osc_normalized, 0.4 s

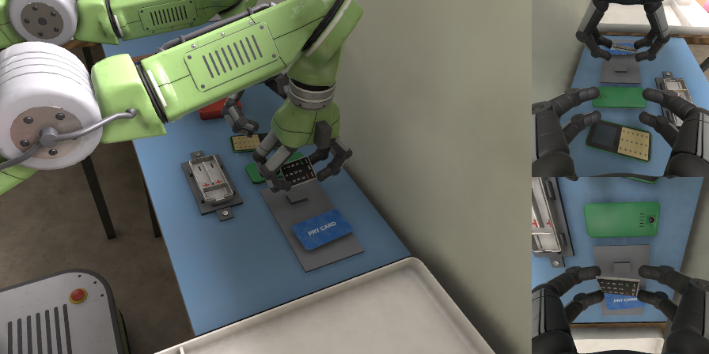R 585 -190 53, 0 0 -100, 100 0 0, 44, tips 18 -31 131, 18 30 130, -18 30 130, -18 -30 130. L 589 -76 64, 0 -80 -60, -100 0 0, 53, tips 18 35 134, 18 -34 134, -18 -34 134, -18 34 134. Base. Camera 332 -585 513, 32 63 -71, 92 -40 5

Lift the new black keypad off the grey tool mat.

[0.016, -0.001, -0.132, 0.000, 0.000, 0.000, 0.29, 0.000, 0.000, 0.000, 0.000, 0.000, 0.000, 0.000, 0.000, 0.000, 0.000, 0.000, 0.000, 0.000, 0.000, 0.000, 0.000, 0.000, 0.000, 0.16, 0.000, 0.000, 0.000, 0.000, 0.000, 0.000, 0.000, 0.000, 0.000, 0.000, 0.000, 0.000, 0.000, 0.000, 0.000]
